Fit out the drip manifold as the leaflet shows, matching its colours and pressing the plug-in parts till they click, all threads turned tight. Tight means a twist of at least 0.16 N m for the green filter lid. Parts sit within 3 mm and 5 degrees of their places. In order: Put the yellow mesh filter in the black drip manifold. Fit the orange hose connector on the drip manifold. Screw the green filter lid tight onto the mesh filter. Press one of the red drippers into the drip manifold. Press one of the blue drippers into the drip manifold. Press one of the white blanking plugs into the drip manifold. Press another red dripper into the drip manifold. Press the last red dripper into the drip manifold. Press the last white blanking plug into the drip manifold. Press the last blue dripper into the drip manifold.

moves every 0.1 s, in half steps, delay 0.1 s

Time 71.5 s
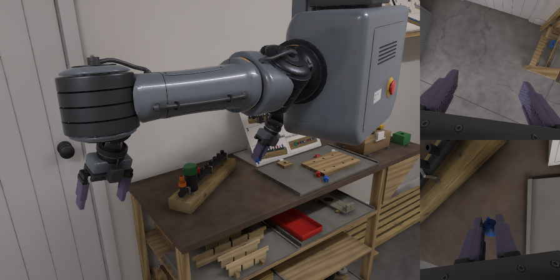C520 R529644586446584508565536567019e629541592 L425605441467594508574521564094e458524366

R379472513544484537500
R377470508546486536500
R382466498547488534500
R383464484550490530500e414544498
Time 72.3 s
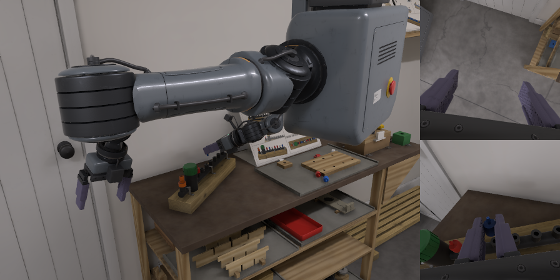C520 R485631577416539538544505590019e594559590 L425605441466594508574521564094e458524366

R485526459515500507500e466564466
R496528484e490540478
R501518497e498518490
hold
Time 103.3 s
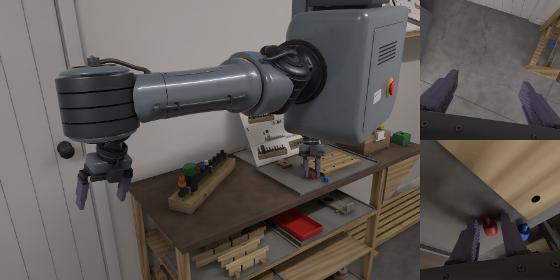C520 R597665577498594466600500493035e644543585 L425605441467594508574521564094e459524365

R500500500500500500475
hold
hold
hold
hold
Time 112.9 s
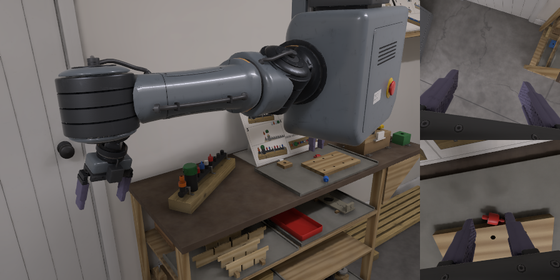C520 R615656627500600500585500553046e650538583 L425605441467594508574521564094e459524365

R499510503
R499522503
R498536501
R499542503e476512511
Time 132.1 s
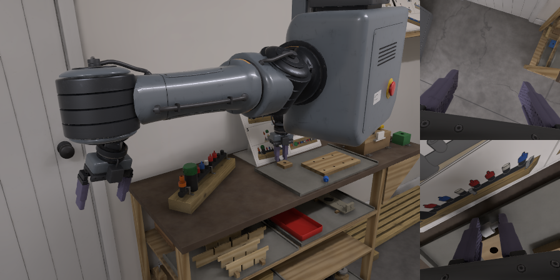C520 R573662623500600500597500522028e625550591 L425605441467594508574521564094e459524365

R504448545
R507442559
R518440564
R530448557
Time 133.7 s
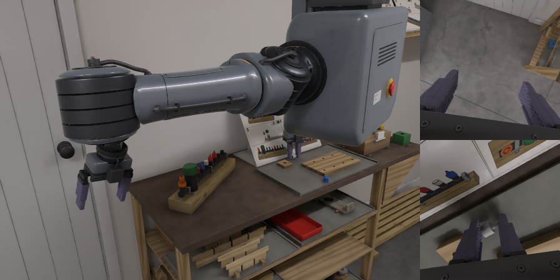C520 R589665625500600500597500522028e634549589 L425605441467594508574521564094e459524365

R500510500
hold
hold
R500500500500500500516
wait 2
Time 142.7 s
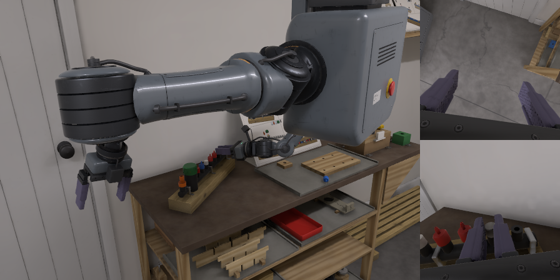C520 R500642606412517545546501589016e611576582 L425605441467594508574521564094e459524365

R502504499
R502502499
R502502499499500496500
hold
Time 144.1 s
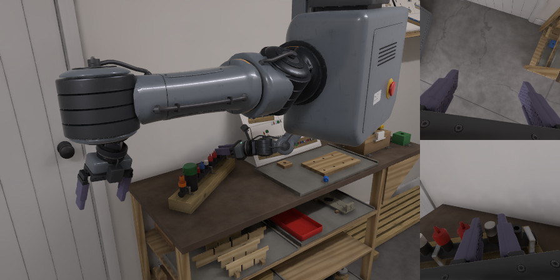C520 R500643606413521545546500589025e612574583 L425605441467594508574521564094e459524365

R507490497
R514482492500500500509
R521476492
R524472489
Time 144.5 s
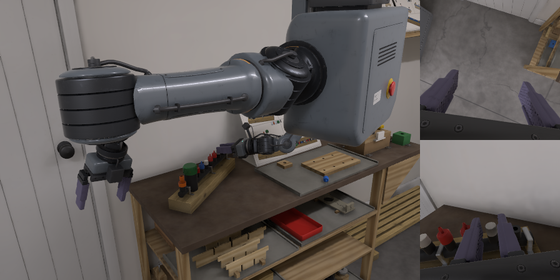C520 R504638604413521545546500589025e615572584 L425605441467594508574521564094e459524365

R537470484498500501500
R555470477494502502500
R582478469484508504500
R602484464473514508500e571468495
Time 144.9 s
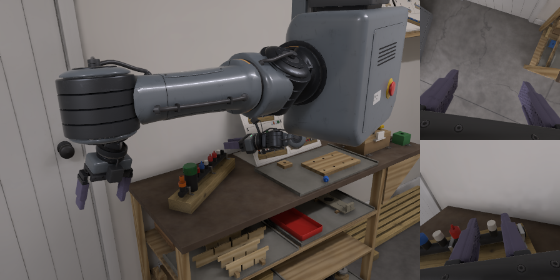C520 R515633600414522546548506587034e626566585 L425605441467594508574521564094e459524365

R614494461457520512500e569468491
R614500463444528517500e568470487
R609504465436536522500e560476484
R603508468430544524500e549478484
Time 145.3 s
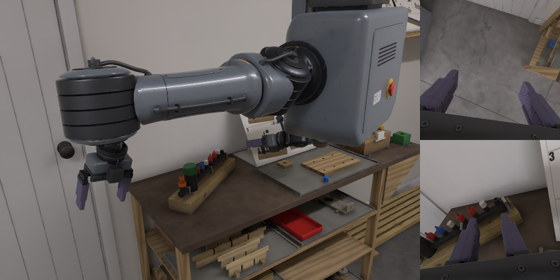C520 R543632590423534554563549560034e641559582 L425605441467594508574521564094e459525365

R596512470429550527500
R591512474428554531500
R585514477432560534500
R581514478434564535500
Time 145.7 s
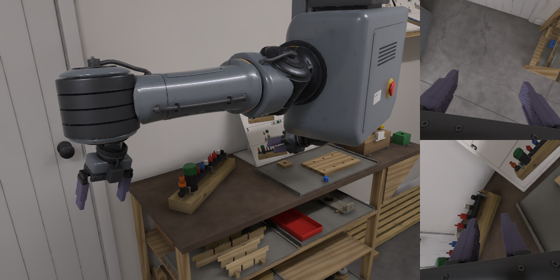C520 R560635585436546561562579505034e649556579 L425605441467594508574521564094e459524365

R574516476437568537500
R571516480442570539500
R566516482446572539500
R560516484452572537500e519514482
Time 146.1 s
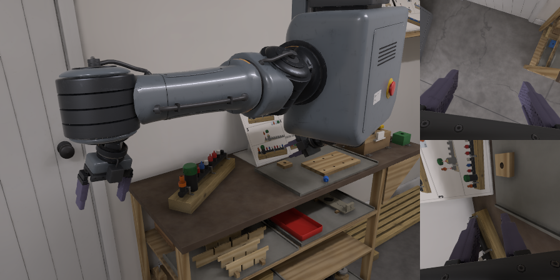C520 R576638580454559566523580445034e652557577 L425605441467594508574521564094e459524365

R550514485461564534500e523518476
R546512485471556530500e523518476
R537508490476552526500e523520470
R533510492479548523500e529520463
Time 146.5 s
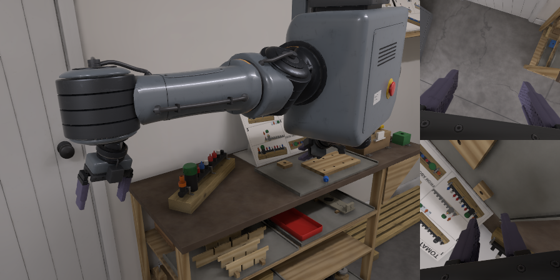C520 R586640577469567568475563427034e657560571 L425605441467594508574521564094e459524365

R531510491482546522500e536524454
R529510491485544523500e536526448
R529508493487544522500e533524447
R531508492487548522500e534528438
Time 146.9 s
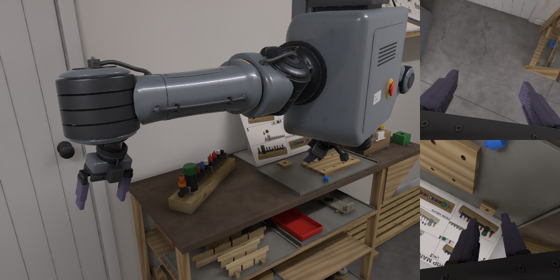C520 R594643575483571568438545436034e665565561 L425605441467594508574521564094e459525365

R534512489487560528500e539542411
R540516487487570533500e537550388
R544520488490578536500e530562363
R545522489495584538500e512570339
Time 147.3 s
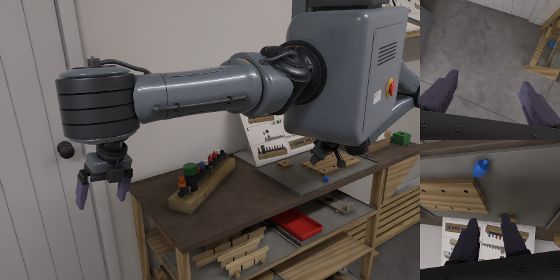C520 R603646573501575566404520478034e673576538 L425605441467594508574521564094e459524365

R540526487498582535500e487572330
R533526490500574530500e462568331
R521528494503552520500e459550368
R509528496504524509500e470524421
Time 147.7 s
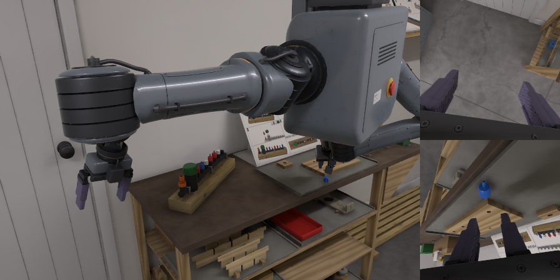C520 R609652570516577562403502523034e667589504 L425605441467594508574521564094e459524365

R502520499501506504500e486508463
R498508501
R498500501500500500500
hold
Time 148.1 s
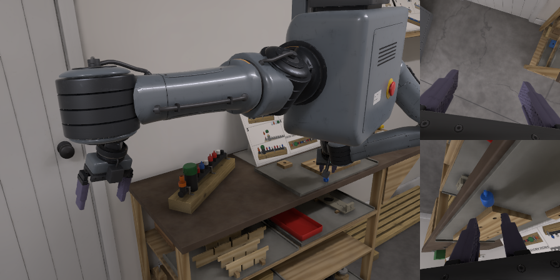C520 R609654571517577562404500526034e665590499 L425605441467594508574521564094e459524365

hold
R499506498494500502500e504494500
R497512497487498505500e509490496
R496518495477498507500e516482492
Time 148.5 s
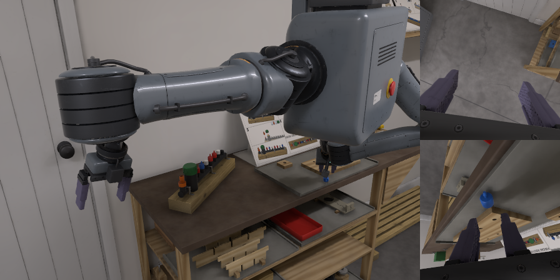C520 R608656570515581556403500526034e666589498 L425605441467594508574521564094e459524365

R495522491469498509500e520474484
R496518491471500509500e506480453
R499514492474500505500e460510404
R498518494481498505500e418532385
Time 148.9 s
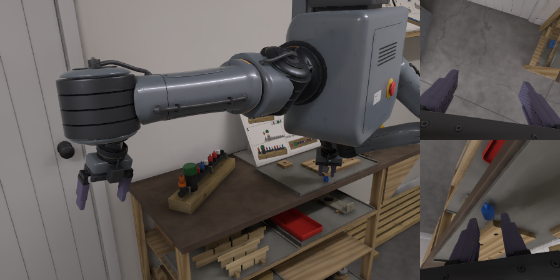C520 R608660569511592539403500526034e664588488 L425605441467594508574521564094e459524365

R499524492485498506500
R500526494491498504500
R499524496
R501514502
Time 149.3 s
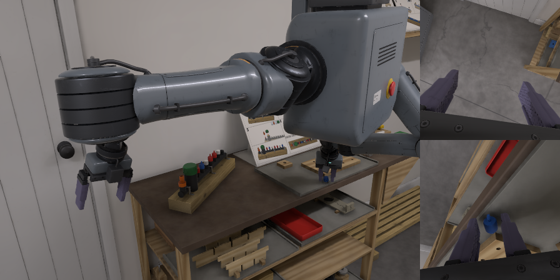C520 R608665568509594534403500525034e651593475 L425605441467594508574521564094e459524365

R498504501
hold
R500500500500500500475
hold
hold
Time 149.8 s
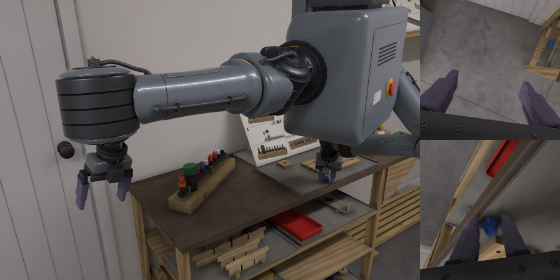C520 R608666568509594534403500525034e651593475 L425605441467594508574521564094e459524365

hold
hold
hold
hold
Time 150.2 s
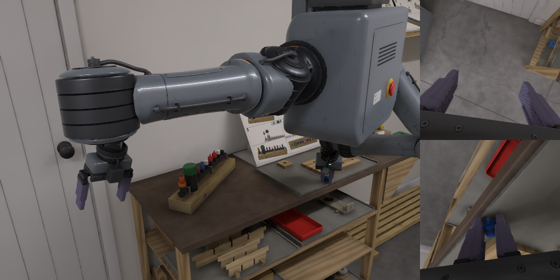C520 R608666568509594534403500525019e651593475 L425605441467594508574521564094e459524365

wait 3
R500486500
R498472501
R492460507500494500500
R482452515499484498500
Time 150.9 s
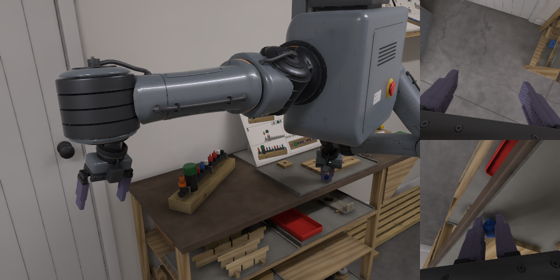C520 R608662568508594534403500524019e650593474 L425605441467594508574521564094e459524365

R460454530502458495500
R440462546505430492500
R432470551508414488500
R427476549512406487500
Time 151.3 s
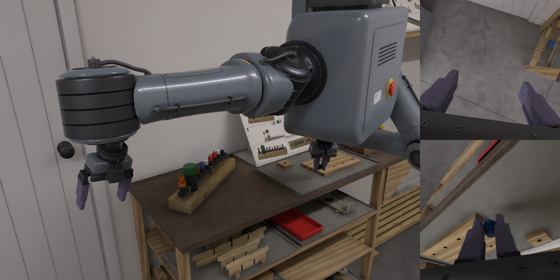C520 R596652577497592538403506477019e634601474 L425605441466594508574521564094e459524365

R428480548518404485500
R426482547522406483500
R428480548527408481500
R426480547531408480500
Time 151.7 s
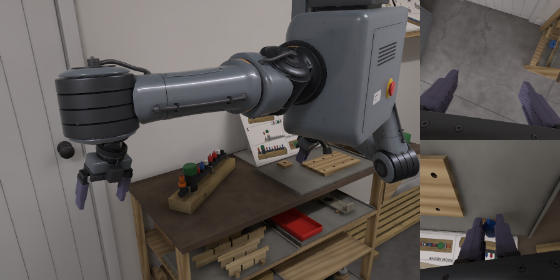C520 R582648587481588544436523427019e628608486 L425605441467594508574521564094e459524365

R425480545535410478500
R423480544539412479500
R422480542543414477500
R423480540547416478500e545482590
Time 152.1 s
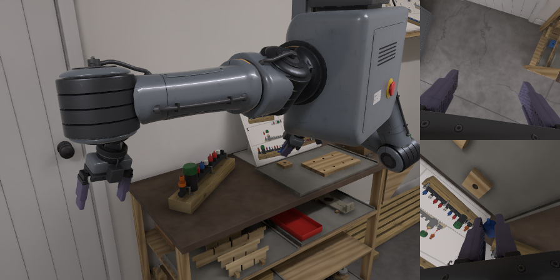C520 R566643597464580548500551414019e643607507 L425605441467594508574521564094e459524365

R423480540551418477500e532482586
R420478538555422477500e524478587
R420476538559424476500e515476586
R421476534561428475500
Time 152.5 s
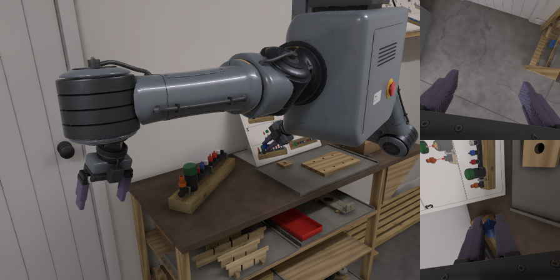C520 R549638606447569550554572457019e648603527 L425605441467594508574521564094e459524365

R422476531566432475500
R421474530570434476500
R420474526572438475500
R419474524576442476500e473484564
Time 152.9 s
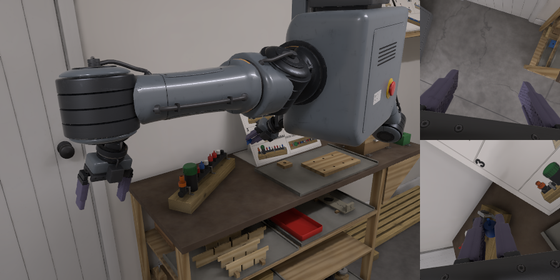C520 R529632613432553550572559536019e646597544 L425605441467594508574521564094e459524365

R417474518578446475500e465488556
R419478511577450477500e460490552
R421492506568460481500e454500537
R431510498553472487500e450510521
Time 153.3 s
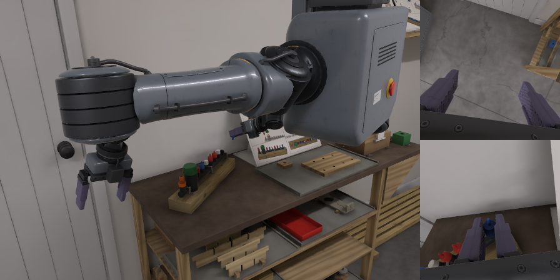C520 R513628617422539549559518579019e637596555 L425605441467594508574521564094e458524366

R457524495529486493500e465512504
R486528497e484510497
R499520498e494504496
R500506500500500500500e499502498
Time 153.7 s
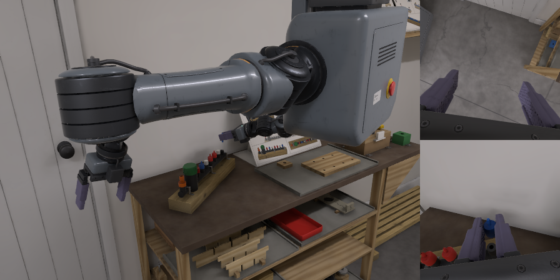C520 R506633616419534548551500586019e632598555 L425605441467594508574521564094e459524365

hold
hold
R499508498
R498518494
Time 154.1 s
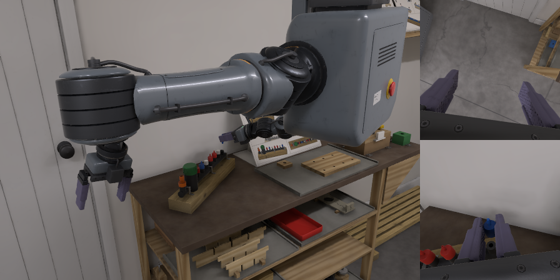C520 R505633616419534548551500586019e632598555 L425605441467594508574521564094e459525365

R497526493
R495532491
R495532493
R499526498
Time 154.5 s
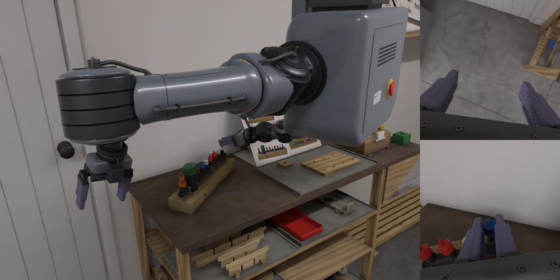C520 R505639615419534548551500586019e630600553 L425605441467594508574521564094e459525365

R503520501
R502520499
R504520499499500498500
R504518499
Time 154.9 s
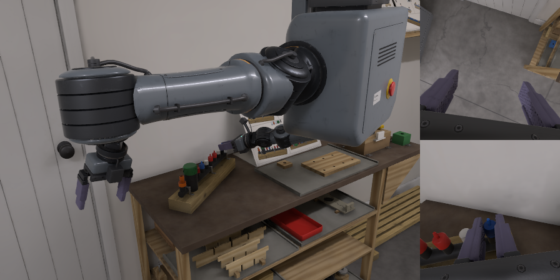C520 R504643615419534548551500586019e629601553 L425605441467594508574521564094e459524365

R506522498
R507526495
R507526497
R507524497
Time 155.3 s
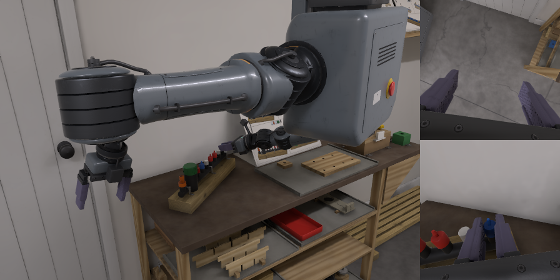C520 R504643615418532548551500586019e629601552 L425605441467594508574521564094e459524365

R504514499
R502504499
R502502499
hold
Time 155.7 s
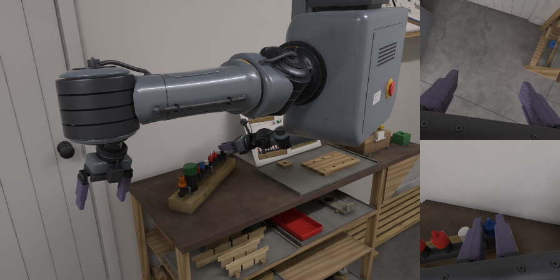C520 R504643615419534548551500586019e629601553 L425605441467594508574521564094e459525365

hold
R502502499499500498510
R502500499499500498509
hold
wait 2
